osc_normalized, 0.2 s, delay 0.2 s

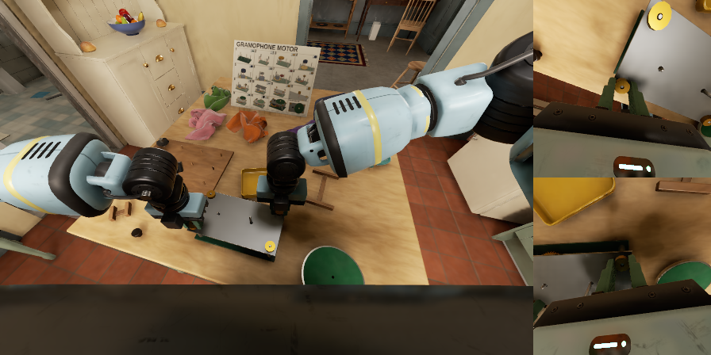R 407 -35 92, -1 0 -100, -9 -100 1, 23. L 367 194 92, 2 0 -100, -6 -100 0, 24. Base. Head 0 52. Camera 174 0 535, 62 0 -79, 0 -100 0

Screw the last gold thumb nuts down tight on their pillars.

[0.000, 0.001, 0.006, 0.001, -0.009, -0.622, 0.76, 0.000, 0.000, 0.000, 0.010, 0.001, -0.553, 0.74, 0.000, 0.000, 0.000, 0.000, 0.000]
